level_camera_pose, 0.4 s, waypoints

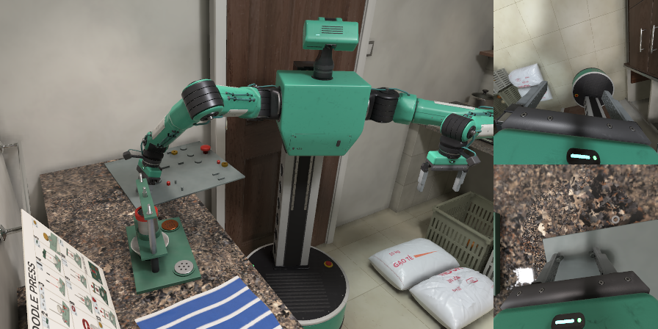R -365 788 1206, -28 94 -19, -57 0 82, 68. L 641 626 1045, 0 100 0, -100 0 -7, 110. Base. Camera 814, 2 47 88, 100 -3 0
R409697551472594481443500582068 L660656511500600500400500493110 B500500500

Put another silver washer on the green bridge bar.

R405697547471594482444499583058
